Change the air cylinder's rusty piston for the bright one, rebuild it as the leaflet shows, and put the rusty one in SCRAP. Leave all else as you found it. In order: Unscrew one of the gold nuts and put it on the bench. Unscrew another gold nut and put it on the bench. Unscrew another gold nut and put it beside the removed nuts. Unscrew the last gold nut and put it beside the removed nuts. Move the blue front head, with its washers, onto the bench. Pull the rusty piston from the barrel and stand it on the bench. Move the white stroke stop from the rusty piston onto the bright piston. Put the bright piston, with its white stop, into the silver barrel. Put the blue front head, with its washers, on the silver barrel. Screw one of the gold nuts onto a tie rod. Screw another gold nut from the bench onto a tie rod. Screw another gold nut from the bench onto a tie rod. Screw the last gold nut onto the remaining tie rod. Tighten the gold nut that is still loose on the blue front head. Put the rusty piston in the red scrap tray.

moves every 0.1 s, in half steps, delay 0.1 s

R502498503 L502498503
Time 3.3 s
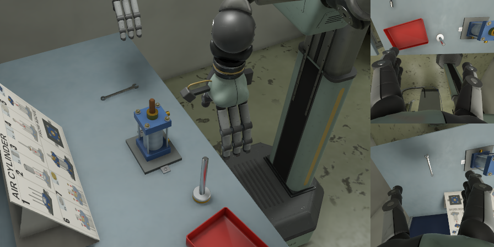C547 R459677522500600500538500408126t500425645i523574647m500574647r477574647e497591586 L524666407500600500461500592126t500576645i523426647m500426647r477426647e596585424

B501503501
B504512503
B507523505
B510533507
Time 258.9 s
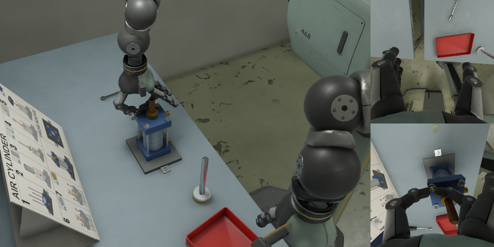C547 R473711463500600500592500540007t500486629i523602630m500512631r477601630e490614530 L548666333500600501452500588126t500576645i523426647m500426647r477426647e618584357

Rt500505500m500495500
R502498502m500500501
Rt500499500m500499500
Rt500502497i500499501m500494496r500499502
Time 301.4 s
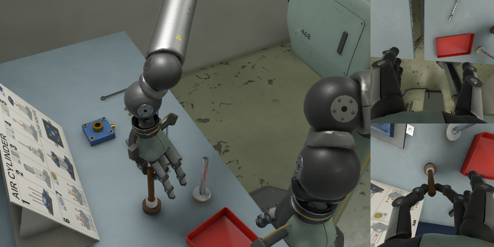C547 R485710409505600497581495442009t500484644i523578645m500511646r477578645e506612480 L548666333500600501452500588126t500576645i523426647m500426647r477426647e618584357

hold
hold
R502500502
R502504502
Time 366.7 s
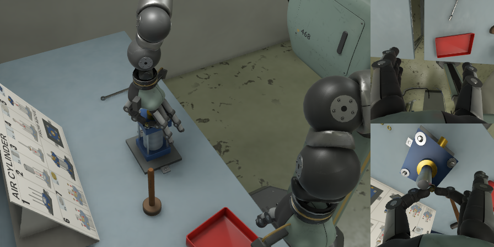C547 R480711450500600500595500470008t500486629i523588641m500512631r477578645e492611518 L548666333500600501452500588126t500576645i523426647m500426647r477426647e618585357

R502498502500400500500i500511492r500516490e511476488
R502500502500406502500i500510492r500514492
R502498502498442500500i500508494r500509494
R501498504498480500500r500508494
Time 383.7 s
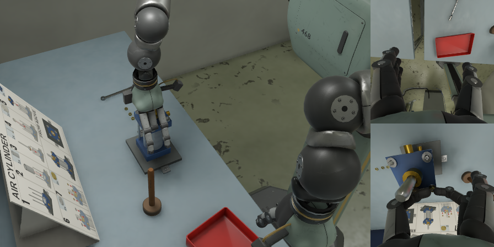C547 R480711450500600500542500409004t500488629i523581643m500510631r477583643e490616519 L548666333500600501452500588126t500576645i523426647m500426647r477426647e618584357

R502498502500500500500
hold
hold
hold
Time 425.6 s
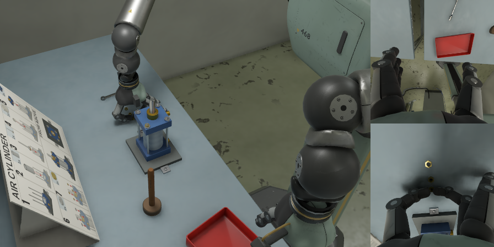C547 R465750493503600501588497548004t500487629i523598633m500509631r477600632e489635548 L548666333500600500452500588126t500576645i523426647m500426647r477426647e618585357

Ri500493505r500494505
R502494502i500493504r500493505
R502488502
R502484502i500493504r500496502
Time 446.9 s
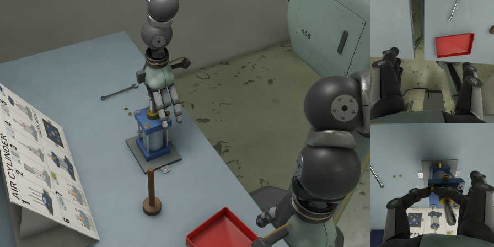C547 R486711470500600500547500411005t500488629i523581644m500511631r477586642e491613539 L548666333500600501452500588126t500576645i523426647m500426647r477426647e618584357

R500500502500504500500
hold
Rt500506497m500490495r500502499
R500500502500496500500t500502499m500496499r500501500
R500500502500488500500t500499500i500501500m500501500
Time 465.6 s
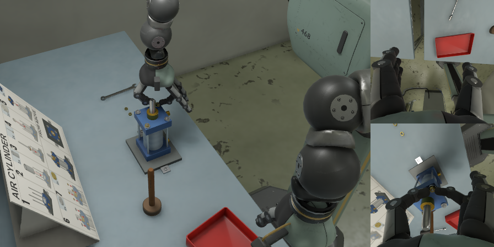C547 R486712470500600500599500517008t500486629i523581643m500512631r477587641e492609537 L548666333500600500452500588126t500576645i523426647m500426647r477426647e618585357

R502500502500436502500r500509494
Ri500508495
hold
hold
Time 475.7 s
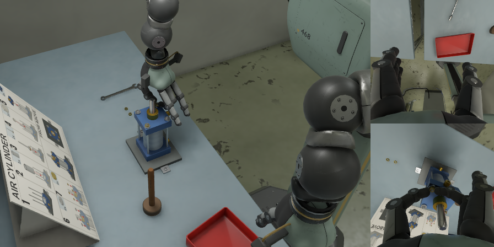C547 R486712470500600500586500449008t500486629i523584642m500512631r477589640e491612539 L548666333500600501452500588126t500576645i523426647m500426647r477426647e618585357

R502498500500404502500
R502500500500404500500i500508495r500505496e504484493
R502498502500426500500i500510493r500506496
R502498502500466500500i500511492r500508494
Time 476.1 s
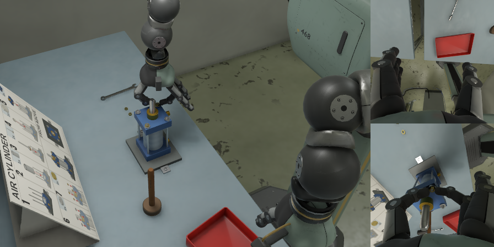C547 R486712470500600500598500520009t500486629i523589639m500512631r477592638e492608537 L548666333500600500452500588126t500576645i523426647m500426647r477426647e618585357

R502500502500492500500i500509493m500500499r500509493
Ri500506495r500505496
Ri500504497r500504496
Rt500504500m500496500r500504496
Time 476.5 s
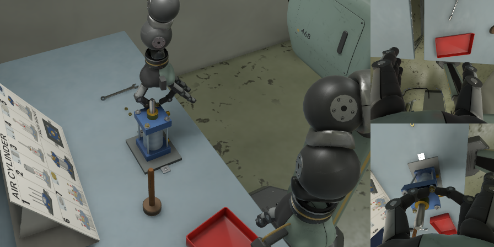C547 R486712470500600500594500535009t500486629i523600631m500512631r477599633e492607537 L548666333500600501452500588126t500576645i523426647m500426647r477426647e618585357

Rt500505499i500501499m500495500
Rm500495500
Rt500501499m500498499
Rt500502498i500500499m500494496r500497502
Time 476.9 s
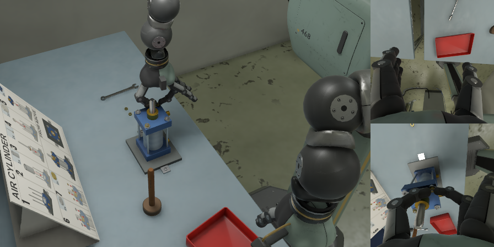C547 R486712470500600500594500535004t500488629i523601631m500510631r477602629e492607537 L548666333500600501452500588126t500576645i523426647m500426647r477426647e618585357

Ri500499500r500496504
R502500502500522500500t500503498i500499501r500496503
R502498502500562500500t500504498m500494497r500495504
R500498502500588500500i500500499m500493497r500494505
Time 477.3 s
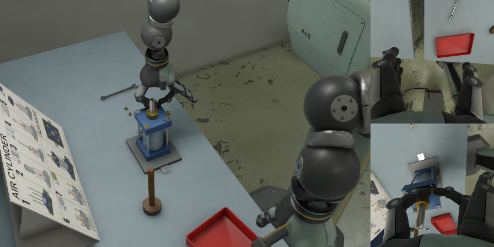C547 R486712470500600500596500529004t500488629i523596635m500510630r477599632e492608537 L548666333500600501452500588126t500576645i523426647m500426647r477426647e618585357

R500500502500596500500t500505497i500499501m500492496r500494504e495512503
R500500502498598500500t500505497i500497502m500491495r500493505
R500500502500598500500t500506497i500494504m500490495
R500500502500598500500i500495503m500489494r500493504
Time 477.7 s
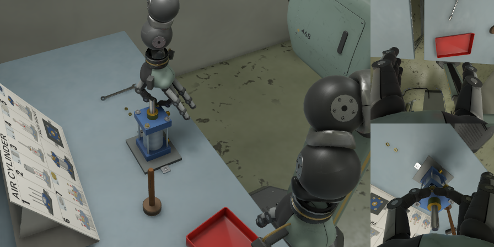C547 R486712470500600499592500460004t500488629i523596635m500510631r477592638e491611539 L548666333500600501452500588126t500576645i523426647m500426647r477426647e618585357

R500500502500598500500t500507496i500494504m500489493e496512499
R500500502500574500500i500493504m500488493r500494503
R500500502500536500500i500493504m500487492r500494503
hold
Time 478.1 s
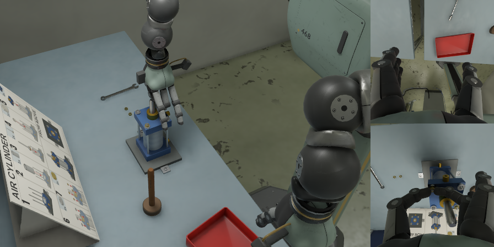C547 R486712470499600500546500411004t500488629i523588640m500510631r477585641e491614539 L548666333500600501452500588126t500576645i523426647m500426647r477426647e618585357

Ri500494503r500495502
hold
hold
Ri500497501r500499501
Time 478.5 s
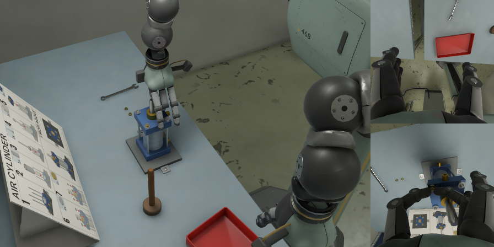C547 R486712470499600500542500409004t500488629i523581644m500510631r477579644e490614539 L548666333500600501452500588126t500576645i523426647m500426647r477426647e618585357

hold
hold
R500500502498496500500t500504498m500492496
R500500502498488500500t500501500i500501500m500499500
R500500502500450500500t500499500m500501500r500500499
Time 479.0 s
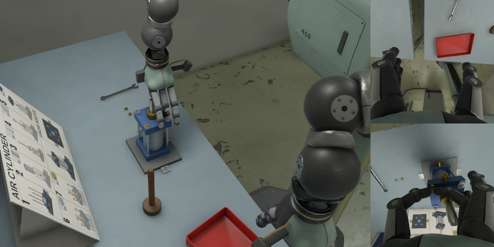C547 R486712470500600499544500410004t500488629i523578645m500510631r477578645e490614539 L548666333500600501452500588126t500576645i523426647m500426647r477426647e618585357

R500500502500410500500e504484491
R502500502500394500500t500498500m500501500
R504500503500392500500m500501500r500501500
R504498503500390502500i500502499r500502500
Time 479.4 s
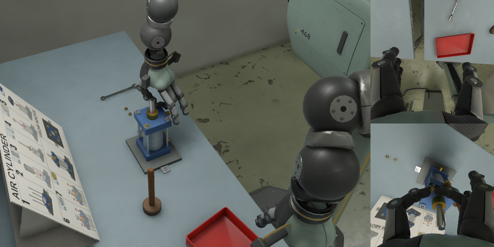C547 R486712470500600500589500455007t500487629i523579645m500512631r477578644e491612539 L548666333500600501452500588126t500576645i523426647m500426647r477426647e618585357

R502498502500390502500e504482491
R502500502500390500500i500509495r500508496
R502498502500398500500i500514492r500514492
R502498502500438502500i500514492r500514492
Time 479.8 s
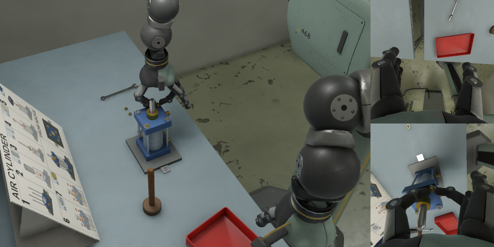C547 R486712470500600500593500536008t500487629i523584642m500512631r477583642e492608537 L548666333500600500452500588126t500576645i523426647m500426647r477426647e618584357

R502498502500478500500i500513491r500513491e503492495
Ri500509493r500510492
Rr500507494
Rt500502500i500504496m500498500r500505496
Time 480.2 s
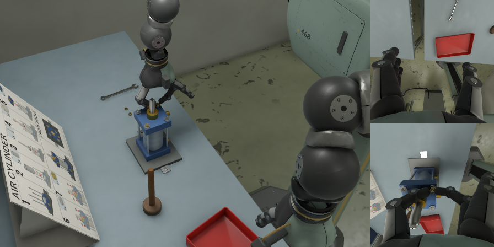C547 R486712470500600500585500553008t500487629i523599632m500512631r477599632e493607537 L548666333500600501452500588126t500576645i523426647m500426647r477426647e618585357

Rt500505500m500495500
Ri500502498m500495500
Rt500500499m500499499
Rt500503497i500503498m500494496r500498501
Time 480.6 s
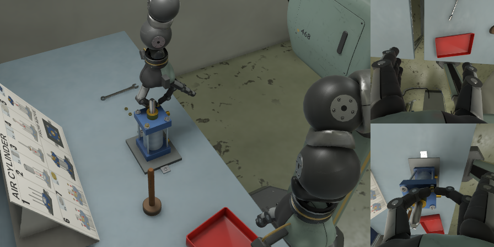C547 R486711470500600500585500553005t500488630i523599632m500511632r477603629e493606537 L548666333500600501452500588126t500576645i523426647m500426647r477426647e618585357

Rt500505495i500499501m500490493r500495504
R502500500500508500500t500508495i500495504m500487492r500494505
R502500500500546500500i500493505r500494505
R502500500500588500500i500493505r500494505
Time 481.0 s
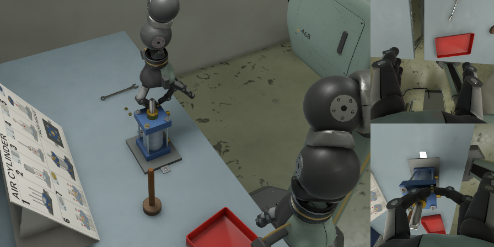C547 R486712470500600500589500546005t500488629i523597634m500511631r477598633e493607537 L548666333500600501452500588126t500576645i523426647m500426647r477426647e618585357

R502500500500606500500i500493505r500494505e493516503
R502500502500610500500i500493504r500493505
R500500502500610500500i500493504r500493504
R500500502500610500500i500494504r500496502e496516501
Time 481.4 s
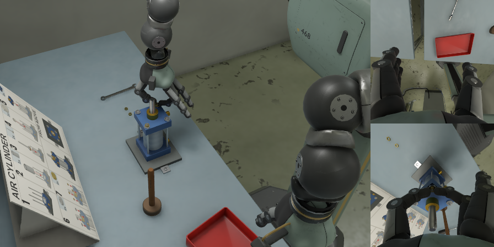C547 R486712470500600500595500469005t500488629i523588640m500511631r477590639e491610538 L548666333500600501452500588126t500576645i523426647m500426647r477426647e618584357

R500500502500610500500i500493504r500496502
R500500502500602500500i500495503r500494503
R500500502500564500500i500498501r500493503
R500500502498522500500i500499500r500494503
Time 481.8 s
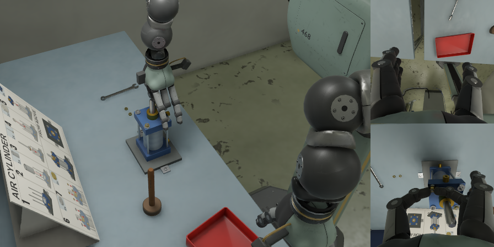C547 R486712470500600500547500412005t500488629i523581644m500511631r477584642e491614539 L548666333500600501452500588126t500576645i523426647m500426647r477426647e618585357

Rr500495502
hold
Rt500506496i500499501m500490494r500499501
R500500502500496500500t500502499i500499500m500496499r500501500
R500500502500488500500t500499500i500501500m500501500r500502499
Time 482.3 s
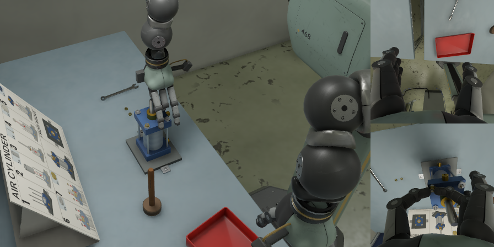C547 R486712470500600499543499410005t500488629i523581644m500511631r477578645e490615540 L548666333500600501452500588126t500576645i523426647m500426647r477426647e618585357

R500500502500456500500i500501500e502488490
R502500502500422500500t500498500
R502500502500406502500m500501500
R502498502500402502500m500501500
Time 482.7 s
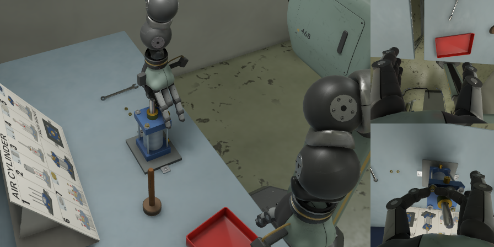C547 R486712470500600500570500428007t500487629i523581644m500512631r477580644e491613539 L548666333500600501452500588126t500576645i523426647m500426647r477426647e618584357

R502498502500404500500e504484489
R504498503500402500500
R502498500500402502500
R502500502500410500500i500506496r500506497e504486491
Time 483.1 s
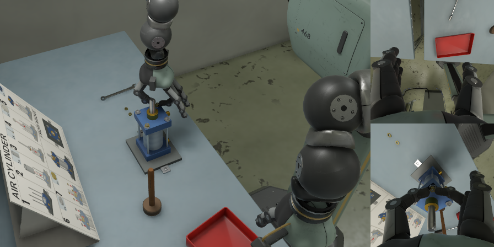C547 R486712470500600500600500494009t500486629i523581644m500513631r477580644e492610538 L548666333500600501452500588126t500576645i523426647m500426647r477426647e618585357

R502498502500444500500i500513491r500512493
Ri500515490r500514492
Ri500513491r500513492
R502500502500500500500i500509493r500510492
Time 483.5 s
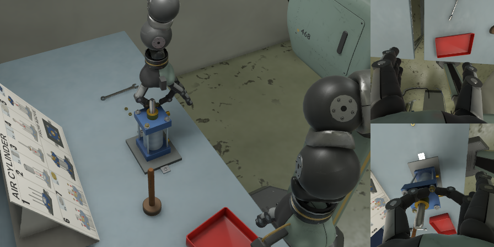C547 R486712470500600500593500537009t500486629i523592637m500513631r477590638e492607537 L548666333500600501452500588126t500576645i523426647m500426647r477426647e618585357

Ri500506495r500507494
hold
Rt500502500i500503498m500498500r500505496
Rt500505500m500495500
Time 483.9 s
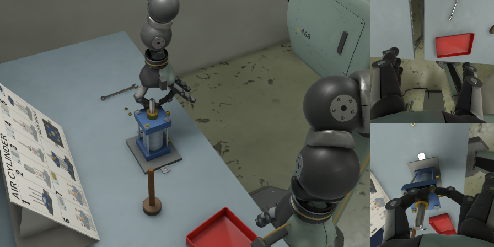C547 R486712470500600500593500537009t500486629i523601630m500513631r477598633e492608537 L548666333500600501452500588126t500576645i523426647m500426647r477426647e618585357

Rm500495500
Rt500505500m500500499
Rt500502498i500499501m500495497r500501499
Rt500502497i500497502m500494496r500499501
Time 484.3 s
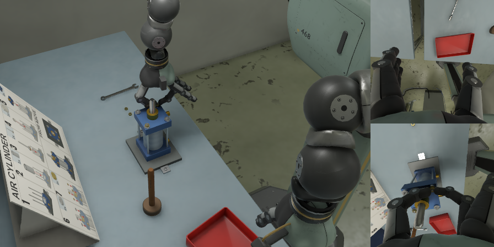C547 R486712470500600500593500537004t500489630i523603629m500511631r477601630e492607537 L548666333500600501452500588126t500576645i523426647m500426647r477426647e618585357

R504500503500506500500i500496503r500497502
R502500502500542500500i500496504r500497502
R502500502500580500500t500503498i500494505m500494497r500497502
R500500502500596500500t500504498i500494505m500493497r500494505e493518503
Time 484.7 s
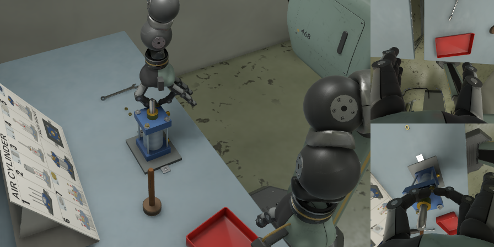C547 R486712470500600500599500516004t500488629i523598633m500510630r477598633e492608537 L548666333500600501452500588126t500576645i523426647m500426647r477426647e618585357

R500500502500598500500
R500500502500600500500t500505497i500496503m500492496r500493505e496512501
R502500502500600500500i500497502m500491495r500498501
R502500502500598500500t500506497i500497502m500490495r500499501
